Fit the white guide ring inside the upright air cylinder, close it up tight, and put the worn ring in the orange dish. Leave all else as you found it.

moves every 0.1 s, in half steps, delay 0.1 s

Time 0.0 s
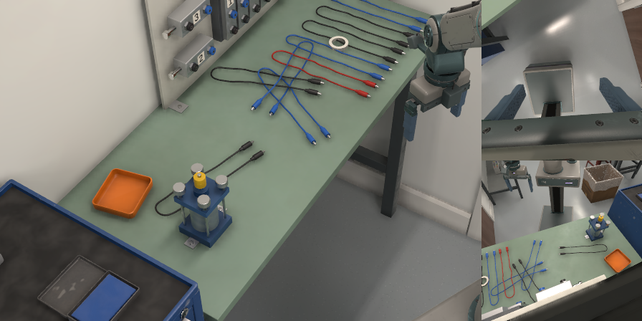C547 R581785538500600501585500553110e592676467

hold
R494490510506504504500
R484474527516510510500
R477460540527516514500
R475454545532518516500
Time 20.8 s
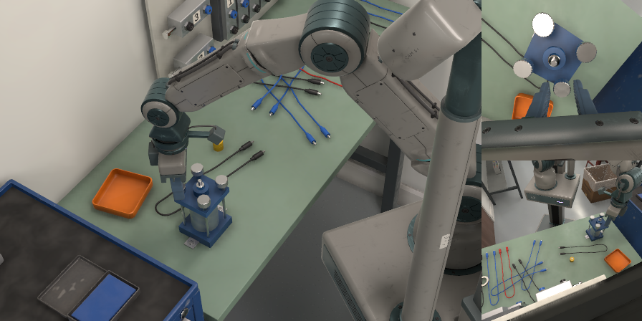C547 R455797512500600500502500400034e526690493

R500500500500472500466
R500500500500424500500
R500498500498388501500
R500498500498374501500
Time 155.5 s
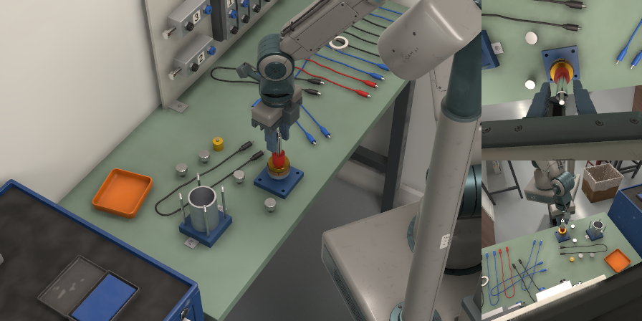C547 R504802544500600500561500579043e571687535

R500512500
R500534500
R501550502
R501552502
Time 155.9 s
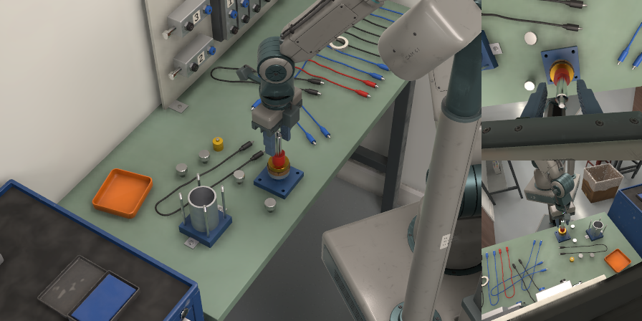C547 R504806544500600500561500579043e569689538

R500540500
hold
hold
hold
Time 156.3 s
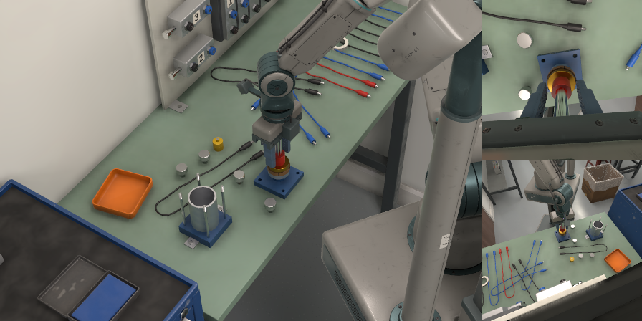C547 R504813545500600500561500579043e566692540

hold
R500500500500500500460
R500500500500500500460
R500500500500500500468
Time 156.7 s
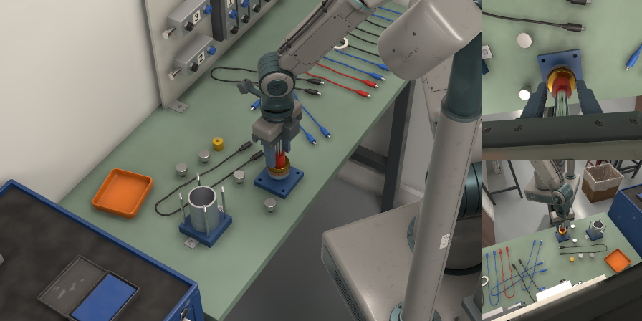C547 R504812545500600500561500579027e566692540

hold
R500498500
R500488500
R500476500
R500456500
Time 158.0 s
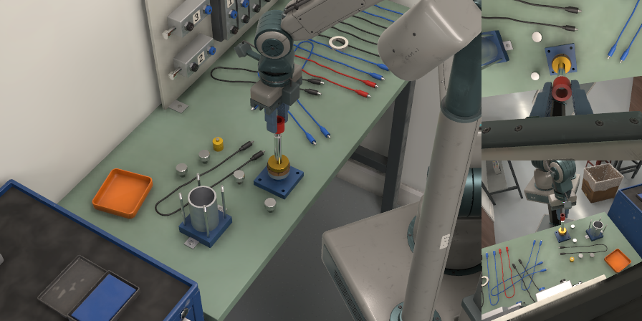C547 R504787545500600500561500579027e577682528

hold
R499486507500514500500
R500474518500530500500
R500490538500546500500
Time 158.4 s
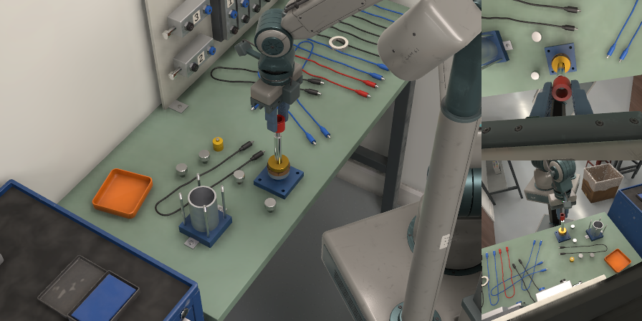C547 R504786546500600500566500575027e577681526

R501522553500560500500
R498560565500580500500e471526542
R497584563500598500500e460536552
R500602555500608500500e448540549
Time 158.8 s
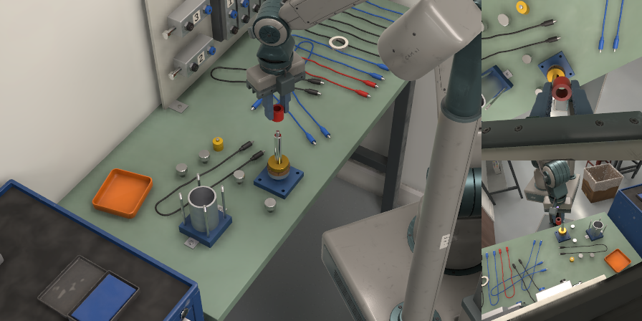C547 R504792556500600500593500536027e571686533

R499610545502610499500e440542542
R499614531502606499500
R500610522502596499500
R501592511502572499500
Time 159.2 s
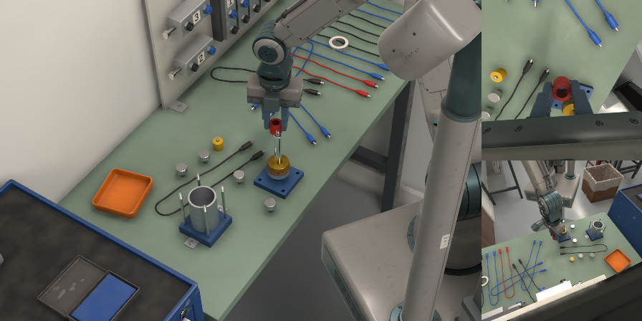C547 R504811564500600499596500471027e562692539

R500568504503546501500
R500544500501522502500
R502526499
R502512499500500500500
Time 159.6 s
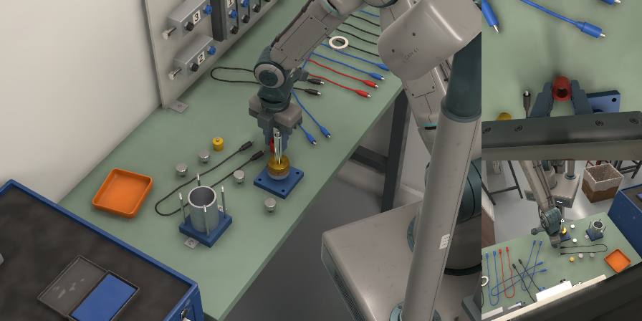C547 R504827566500600500578500438027e552699543

hold
hold
R500502500500500500534
hold
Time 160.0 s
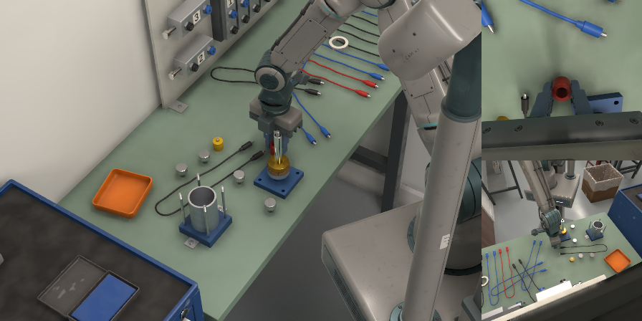C547 R504828566500600500579500438027e552699543

hold
hold
R500494500
R500474500498500501500
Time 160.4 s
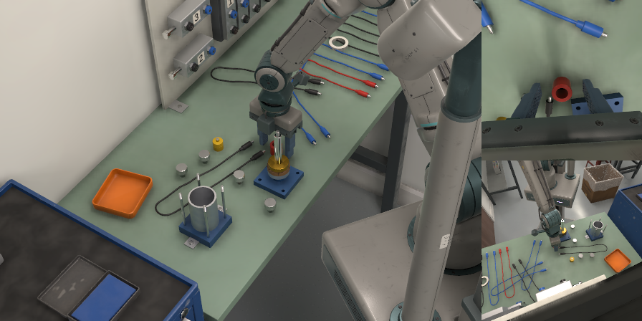C547 R504828566500600500578500438061e552699543

R500448500496504502500
R501414497490512507500e558462483
R498392492485518514500e577456477
R500378487482524518500e584450467
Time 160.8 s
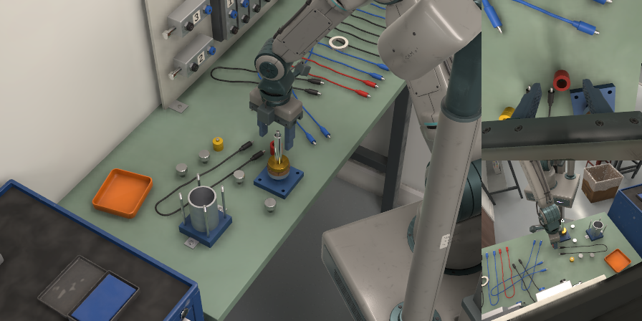C547 R504816565496600496575500434061e562692540

R498376477481526520500
R495382462482526522500
R497398451482524522500
R499430441484522518500
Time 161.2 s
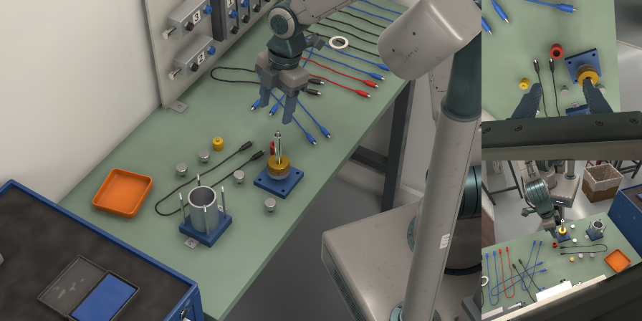C547 R503792560481597486562501422061e576682528

R497470437486520518500
R497522442488518517500
R497562453489520519500
R498590468487520519500e527538571
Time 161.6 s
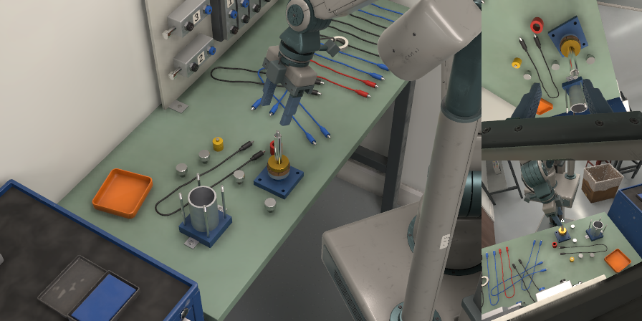C547 R503789548467592481551501414061e580680524

R500600480488522521500
R502586490491518518500
R502564495494512512500
R499532498498506505500
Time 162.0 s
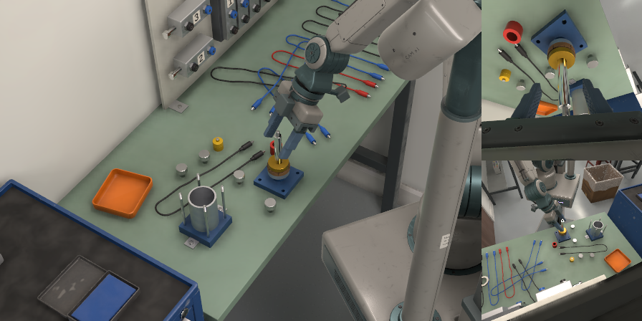C547 R503807544452586480539500408061e586691541

R500512500
hold
hold
hold
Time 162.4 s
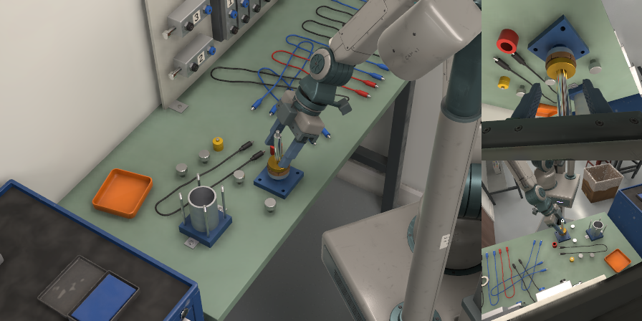C547 R503810544451585480537500407061e586692543

R500514500
R500528500
R500534500
R501528497
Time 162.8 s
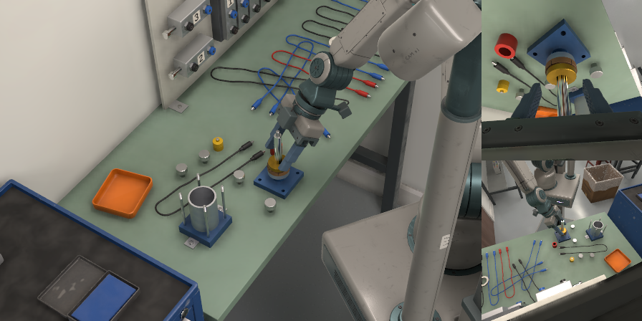C547 R503814544451585480537500407061e585695546

R501516497
hold
hold
hold
R500500500500500500476
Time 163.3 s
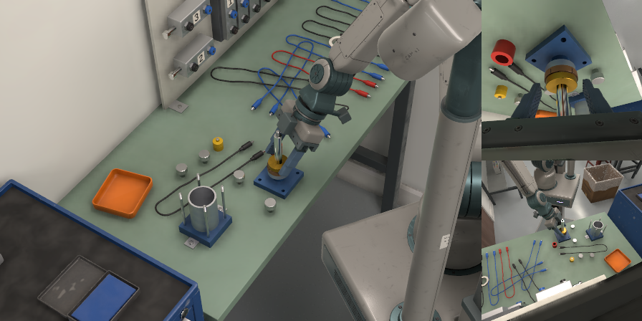C547 R503816544451585480537500407061e584696548

hold
hold
hold
R500494500
R500482500
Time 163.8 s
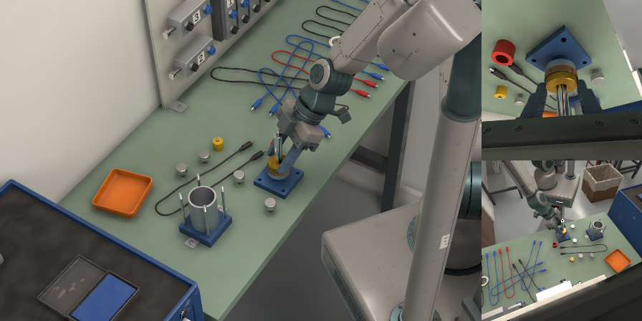C547 R503816544451585480537500407044e584696548

R500462500501500502490
R500442500
R502422499
R500404500
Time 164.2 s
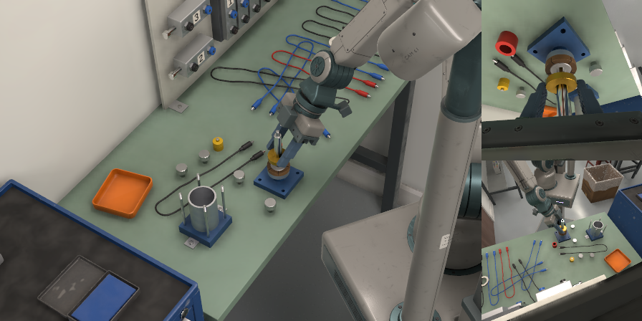C547 R503808544450585480537500407044e587689539

R500404500e520450422
R500422500e515464438
R500452500e509478463
R500478500e503490483
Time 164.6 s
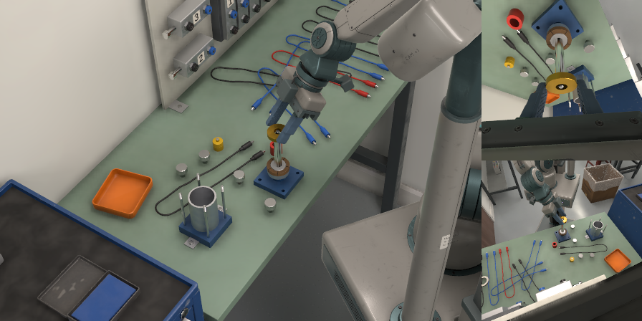C547 R503790544451585481537500407044e590681526

Re501498497
hold
hold
R510486511
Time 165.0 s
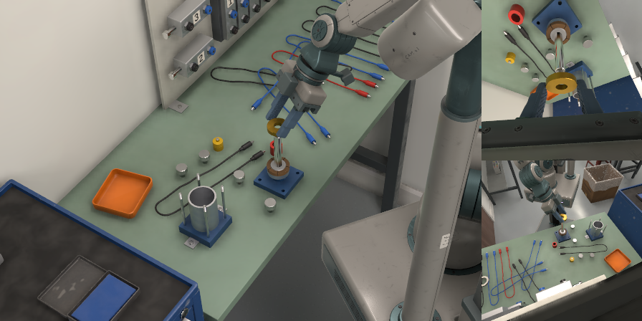C547 R503789544450585480537500407044e590680526

R520476524
R536492543
R545524554
R547560557
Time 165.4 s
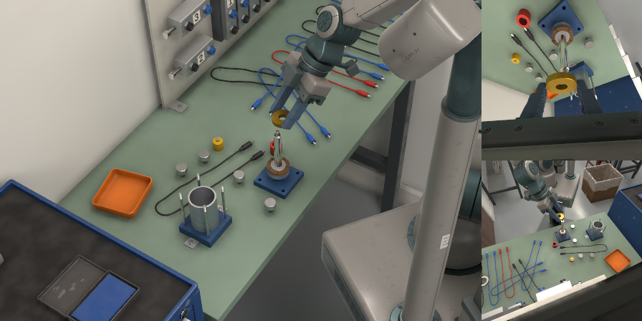C547 R508787549451585480538500407044e594681526

R544586550e526554578
R533604537e520564588
R524612528e508570587
R515612517e498570580
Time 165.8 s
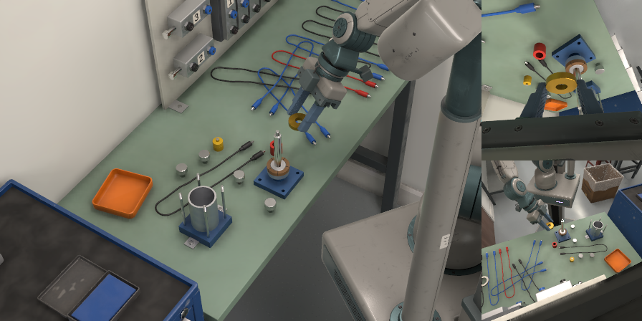C547 R516805559450584480538500407044e598694544

R509606509e492570572
R506586504e491560555
R503564501e492546539
R500540500e494530525
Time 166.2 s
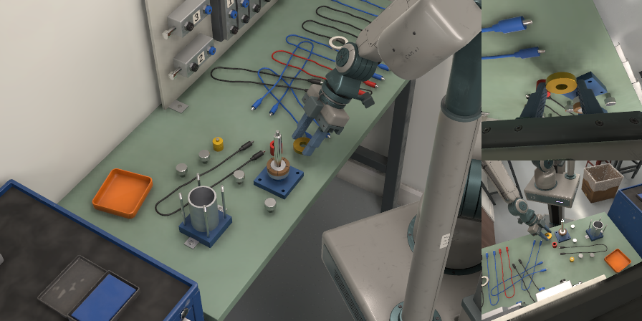C547 R517823561450584480538500407044e597704554

R500522500e496518515
R500510500e498506505
Re498502501
hold
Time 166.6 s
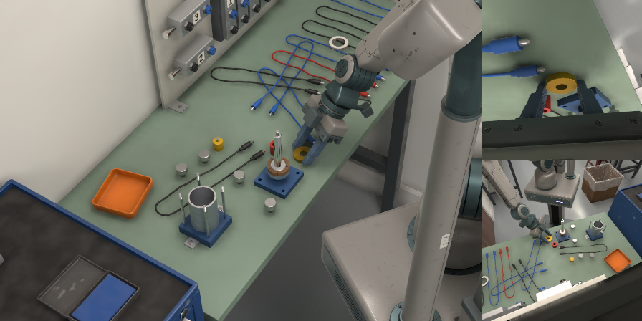C547 R517829561450585480537500407044e596709558

hold
R500500500
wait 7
R500500500500500500520
hold
hold
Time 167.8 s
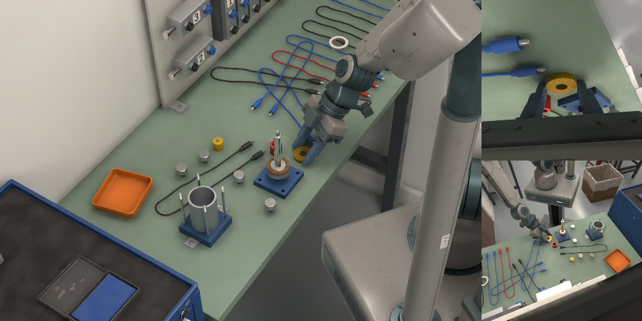C547 R517829561450585480537500407064e596709558

hold
R500494500
R499476498500498500500
R496456491500496500500
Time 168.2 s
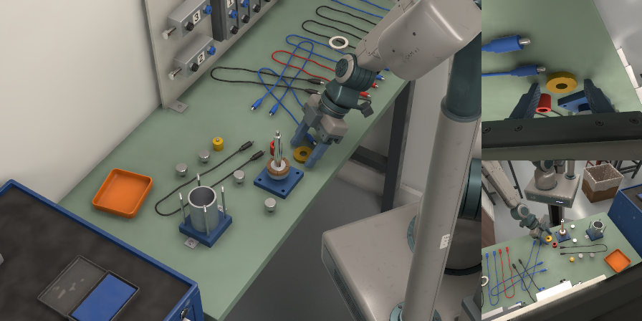C547 R517828561451585480538500407064e596707557

R479438475500490500500
R461434454500484500500
R446444437500482500500
R443462432500482500500
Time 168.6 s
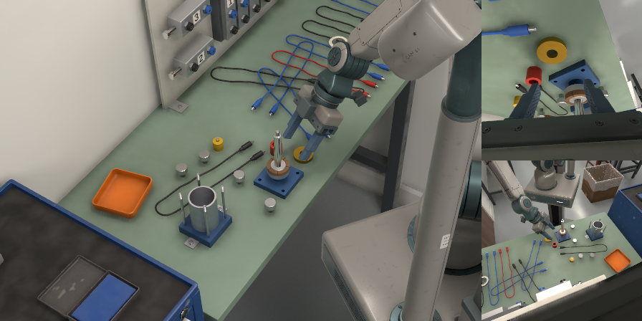C547 R511815553453585476546500411064e591698549

R452478441500486500500
R465488459500490500500
R481494478
hold
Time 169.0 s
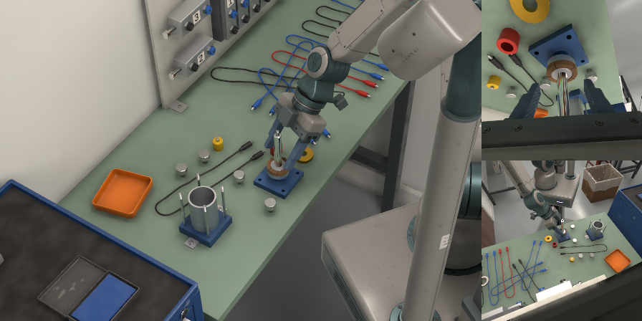C547 R503812544455585472553500415064e584695546

hold
hold
hold
R500514500
R500528500
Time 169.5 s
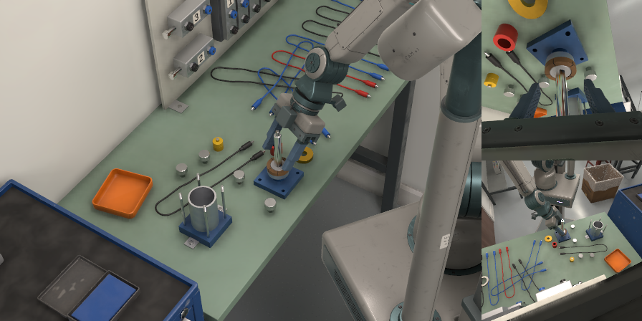C547 R503812544455585472553500415064e584696547

R500534500
R500528500
R500518500
hold
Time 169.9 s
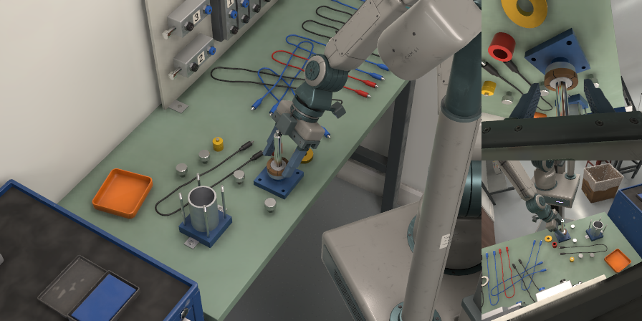C547 R503818543455585472553500415064e583700551

hold
hold
R500498500500500500482
hold
